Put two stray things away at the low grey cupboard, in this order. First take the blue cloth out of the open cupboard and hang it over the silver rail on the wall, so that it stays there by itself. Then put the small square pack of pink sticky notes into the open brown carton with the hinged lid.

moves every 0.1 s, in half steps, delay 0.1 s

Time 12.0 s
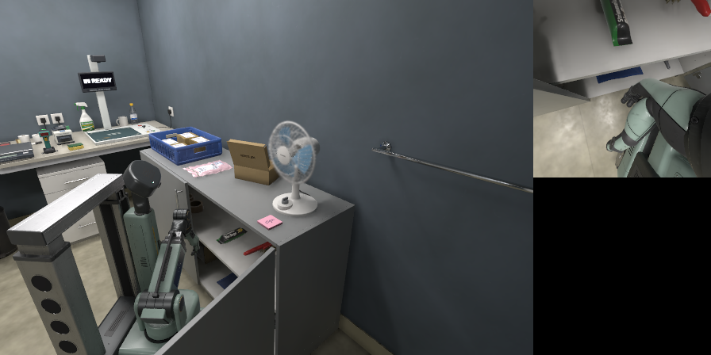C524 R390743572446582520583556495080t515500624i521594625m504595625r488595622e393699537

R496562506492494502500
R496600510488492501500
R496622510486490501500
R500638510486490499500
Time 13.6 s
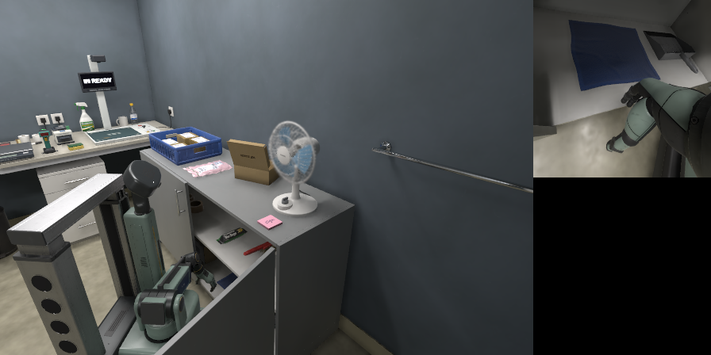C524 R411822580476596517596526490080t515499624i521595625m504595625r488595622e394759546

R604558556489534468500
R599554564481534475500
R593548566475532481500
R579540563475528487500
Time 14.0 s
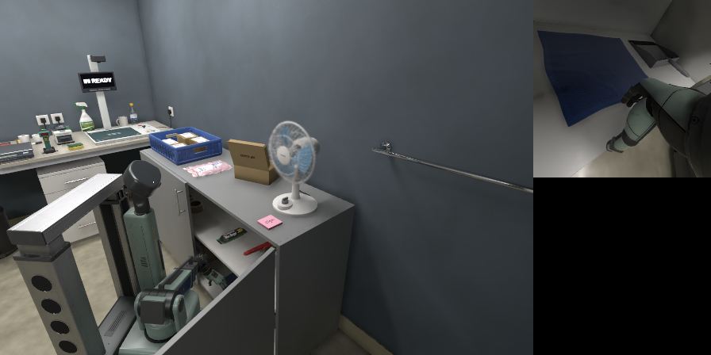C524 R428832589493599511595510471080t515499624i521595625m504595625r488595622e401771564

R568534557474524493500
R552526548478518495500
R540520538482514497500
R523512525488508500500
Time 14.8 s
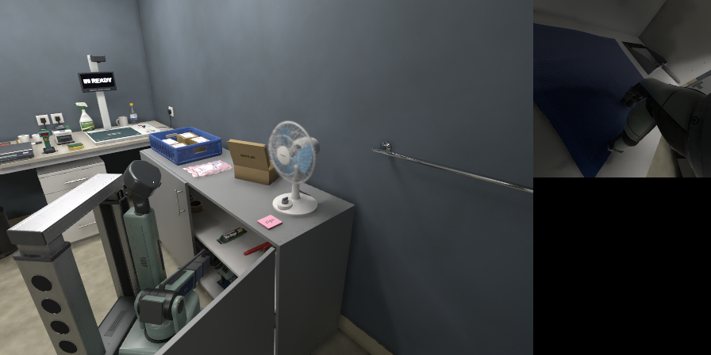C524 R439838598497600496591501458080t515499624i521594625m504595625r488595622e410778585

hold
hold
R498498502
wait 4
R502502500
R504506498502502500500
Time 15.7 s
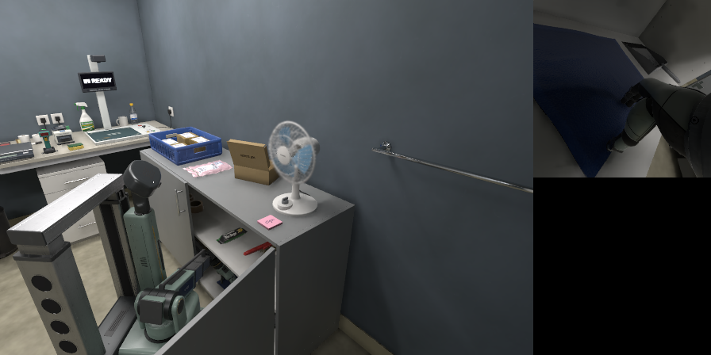C524 R439838598497600496591501458080t515499624i521594625m504595625r488595622e410778585

R504510498
R502512498
R500512498
R500512500
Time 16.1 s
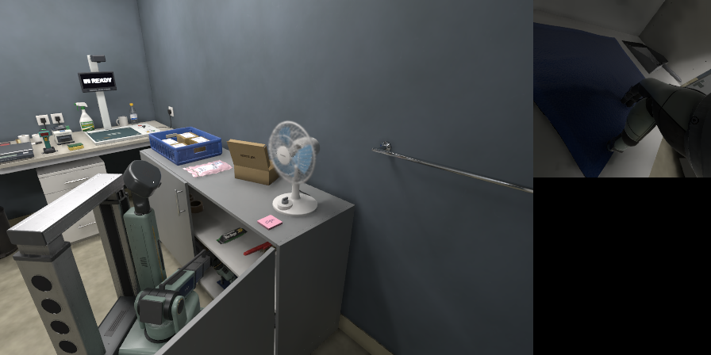C524 R439840598497600497590501457080t515499624i521595625m504595625r488595622e410780585

R500512500
R500498500
Ri500500501
Rm500499501
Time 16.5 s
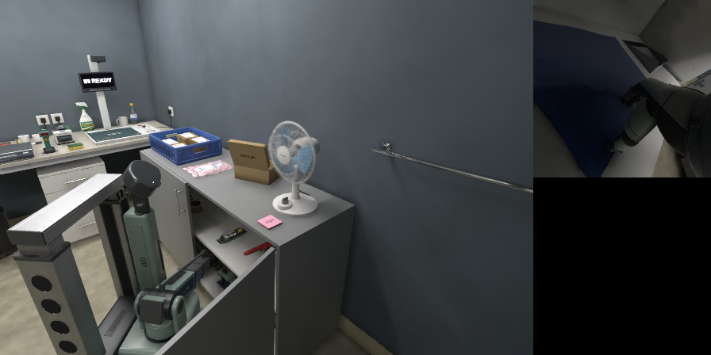C524 R439840598498600496590500457080t515499624i521595625m504595625r488595622e410780585

hold
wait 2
Rt500503501m500498500r500498500
R500498500t500506501i500497500m500495500r500495500
R500496500t500505500
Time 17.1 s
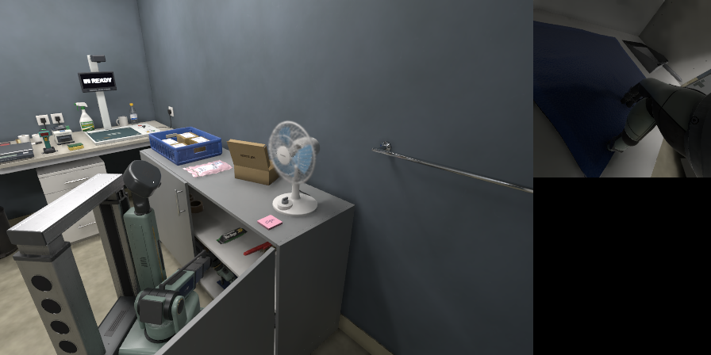C524 R439840598498600497590501457077t515501625i521594626m504593626r488593622e410780585

R500496500500500500500m500495500r500495500
Rt500502500i500497500m500495500r500495500
Rt500504500i500497500m500495500r500495500
Ri500497500m500495500r500495500
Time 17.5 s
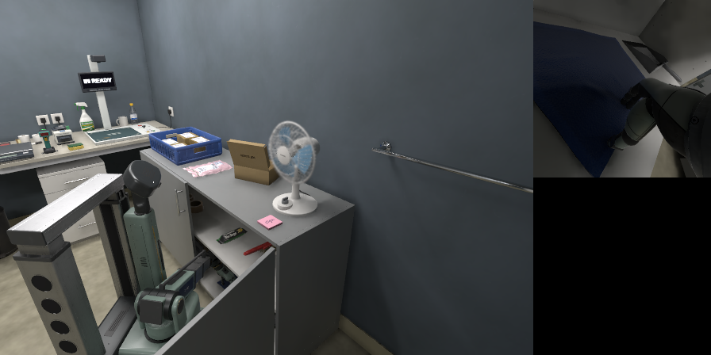C524 R439840598498600496590501457068t515505625i521590626m504588626r488586622e410780585

R500496500i500497500m500495500r500495500
Rt500504500i500497500m500495500r500495500
Rt500504500i500496500m500495500r500495500
Rt500504500m500495500r500495500
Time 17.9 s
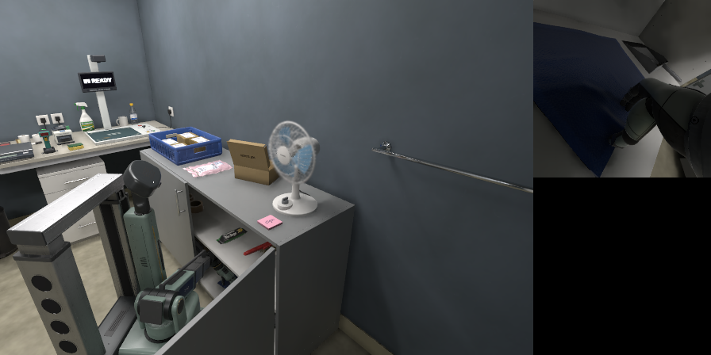C524 R439840598498600496590501457059t515510625i521587626m504582626r488580622e410780585

Rt500504500i500496500m500495500r500495500
Rt500504500i500496500m500494500r500495500
R502496498t500504500i500496500m500494500r500495500
Rt500504500i500496500m500494500r500495500
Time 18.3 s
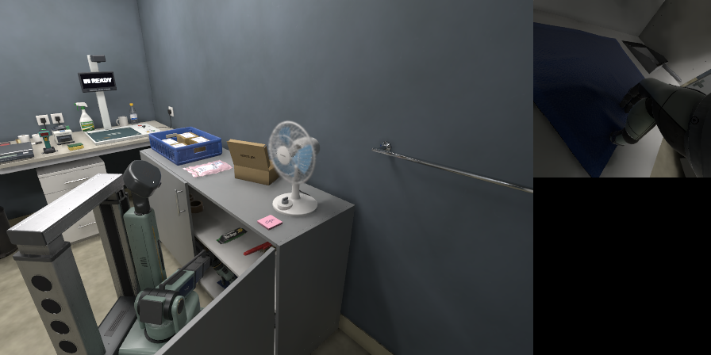C524 R439840598498600496590501457049t515514625i521582626m504575626r488574622e410780585

Rt500504500i500496500m500494500r500495500
R500498500t500504500i500495500m500494500r500495500
Rt500505500i500495500m500494500r500495500
Rt500505500i500494500m500494500r500495500
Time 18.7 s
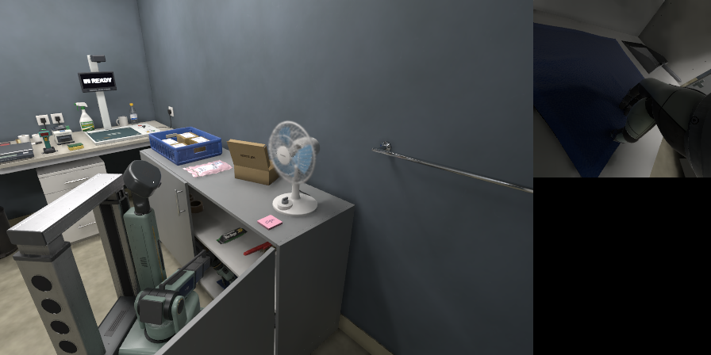C524 R439839598498600496590501457038t515519625i521576626m504567626r488568622e410780585

R500496500t500505500i500494500m500494500r500495500
Rt500505500i500494500m500494500r500495500
Rt500505500i500494500m500494500r500495500
Rt500505500i500494500m500494500r500495500
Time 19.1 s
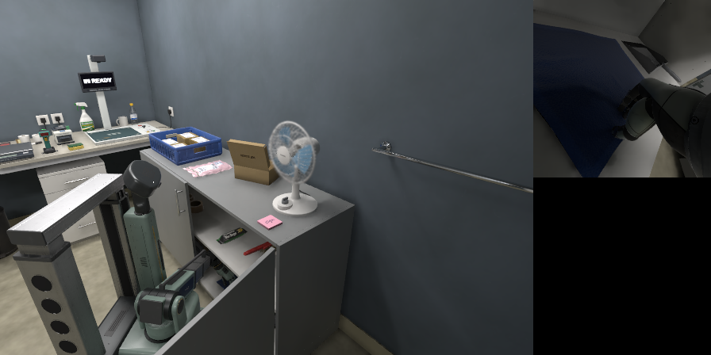C524 R439839598498600496590501457024t515525625i521569626m504560626r488562622e410779585

Rt500506500i500493500m500494500r500495500
Rt500506500i500493500m500494500r500495500
R500496500t500506500i500493500m500494500r500495500
Rt500506500i500493500r500495500
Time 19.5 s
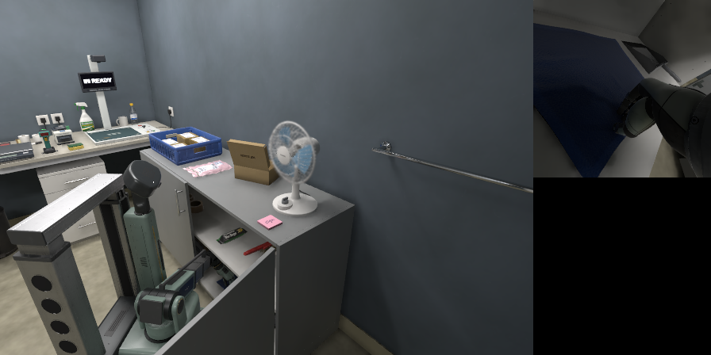C524 R439839598498600496590501457010t515532625i521561626m504553626r488556622e410779585

Rt500506499i500493499m500498499r500495500
Rt500506499i500493499
Rt500505500i500494500
hold
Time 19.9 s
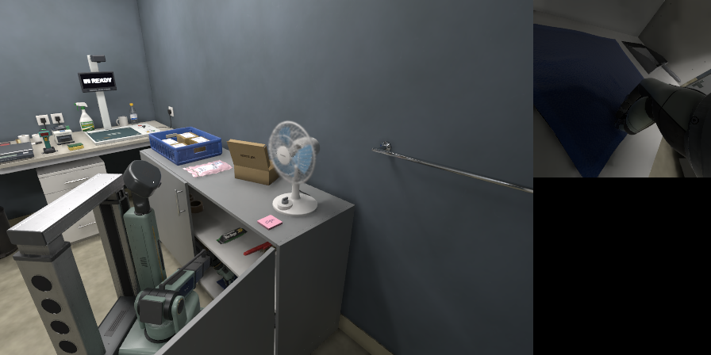C524 R439839598498600496590501457000t515539624i521553626m504550625r488551622e410779585

Rt500504500
R500496500t500506498i500495498m500498499
Rt502519493i499488495m500495498
Rt502522490i499486494m500494497
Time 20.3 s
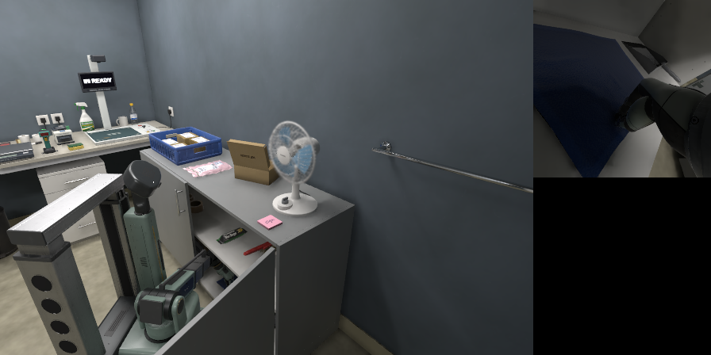C524 R439839598498600496590501457000t515542624i521551626m504549625r488551622e410779585

Rt501512496i499492497m500497499
Rt501501499i500497499m500501500
Ri499498499
Rt500501499
Rt500498500i500502500m500504501r499504501
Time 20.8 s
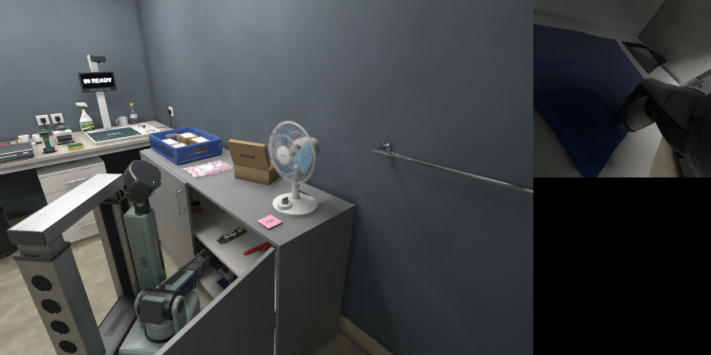C524 R439838598498600496590501457000t515542624i522551626m504550624r488551622e410779585

Rt499483502i501517503m500516503r499517502
Rt500468502i503534502m500534502r499535501
Rt500463500i499533500m500535500r500536499
Rr501525498
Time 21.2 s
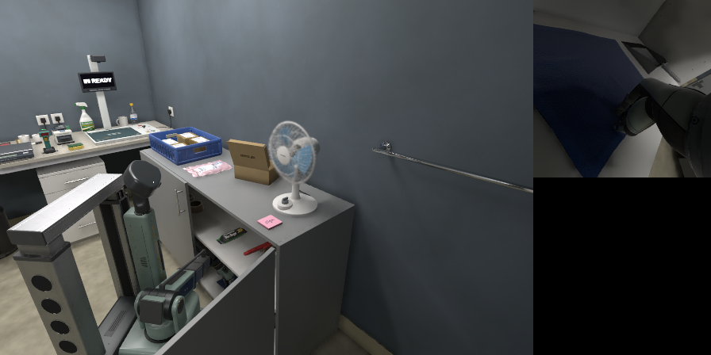C524 R439838598498600496590501457039t514520626i523575629m504573627r486575624e410779585

Rt500488498i498511497m500512498r501511498
hold
hold
hold
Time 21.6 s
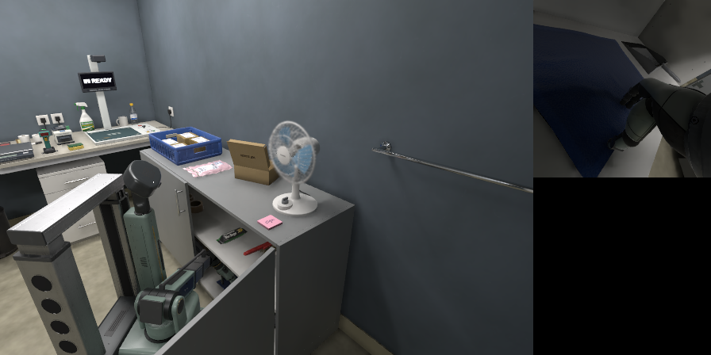C524 R439838598498600496590501457074t515502624i521591625m504591625r487592622e410779585

hold
R500500500
R500504498
R500508498500500498500
R500510498
R500510500
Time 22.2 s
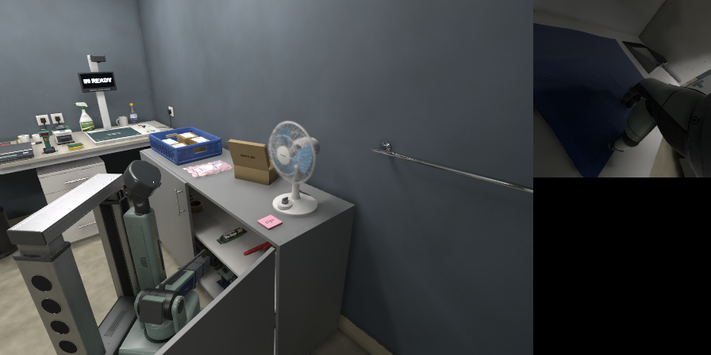C524 R439839598498600496590500457074t515502624i521591625m504591625r487593622e410780585

R502510500
R502510500
R500498500i500501500
Rt501500501m501501501
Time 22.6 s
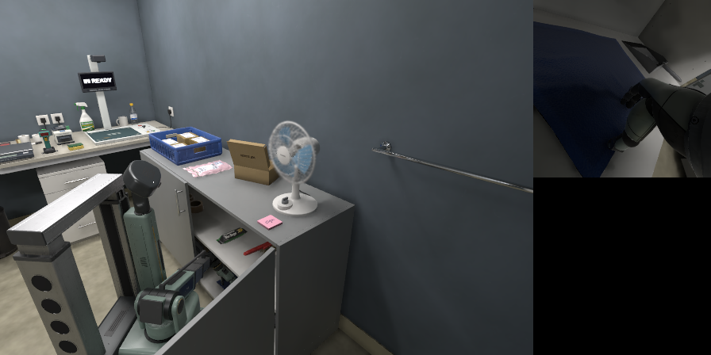C524 R440841598499600496590499457074t514502624i521591625m504591625r487593622e410781585

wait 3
Rt501499500
Rt501500500i500497501m500498500r500498500
Rt500503500i500494501m500495500r500495500
R500502500i500495500
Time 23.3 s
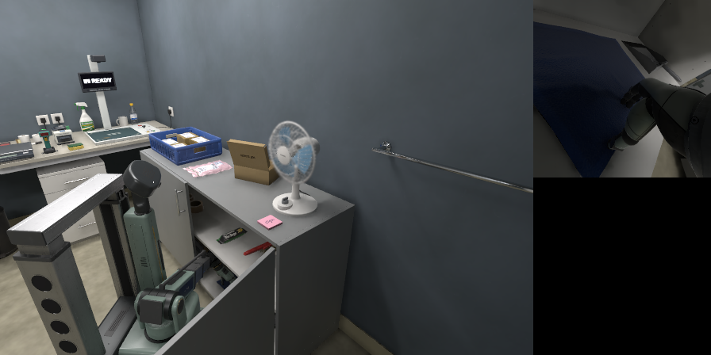C524 R439840598499600496590500457074t515502625i521591626m504591626r487592622e410781585

Rt500504500m500495500r500495500
Rt500504500i500497500m500495500r500495500
Ri500495500m500495500r500495500
Rt500504500m500495500r500495500
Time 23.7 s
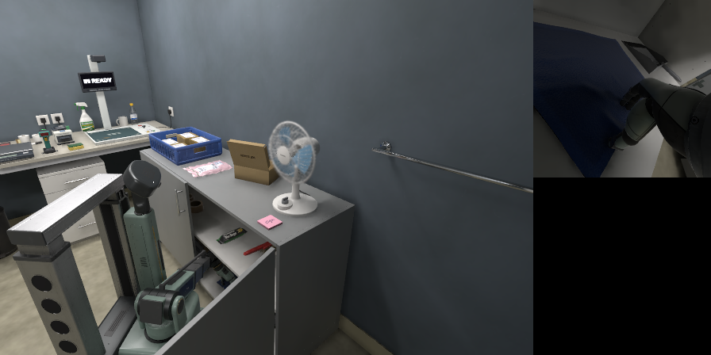C524 R439840598499600496590500457066t515505625i521587625m504586626r487585622e410781585

Rt500504500i500496500m500495500r500495500
Rt501504500i500495500m500495500r500495500
Rt501505500i500495500m500495500r500495500
Ri500495500m500495500r500495500
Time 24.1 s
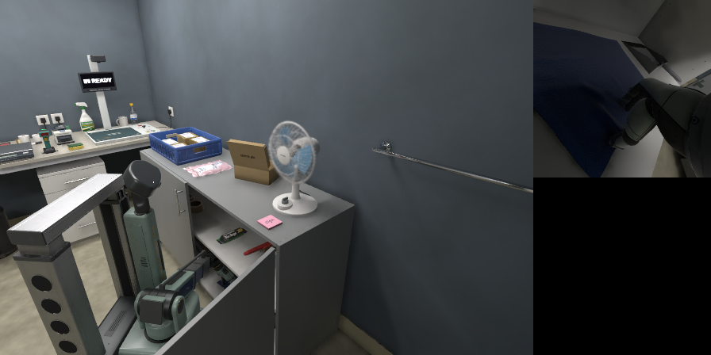C524 R439840598499600496590500457059t514507624i521582625m504580626r487579622e410781585

R500504500t500505500i500495500m500495500r500495500
R500502500t500505500i500495500m500495500r500495500
Rt500505500i500495500m500495500r500495500
Rt500505500i500495500m500494500r500495500
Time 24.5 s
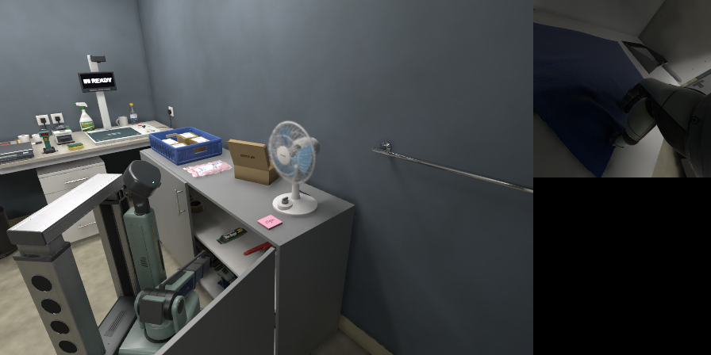C524 R440840598499600496590499457050t514511624i521577625m504575626r488573622e410781585

Rt501505500i500495500m500494500r500495500
Rt501505500i500495500m500494500r500495500
Rt501506500i500495500m500494500r500495500
Rt500506500i500495500m500494500r500495500
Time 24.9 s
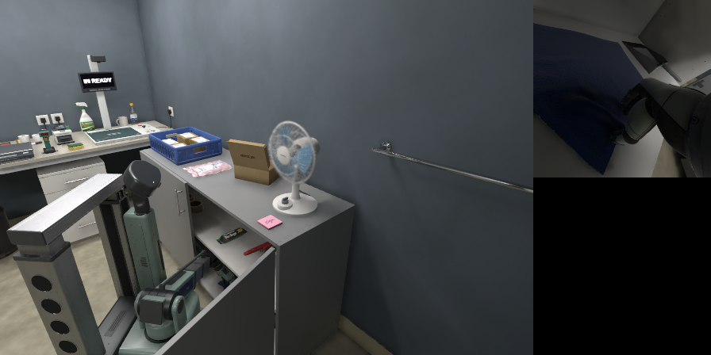C524 R440840598499600496590499457040t515515624i521572625m504569626r488566622e410781585

R500504500t500506500i500495500m500494500r500495500
Rt500506500i500495500m500494499r500495500
R500502500t500506500i500495500m500494499r500495500
Rt500506500i500495500m500494500r500495500
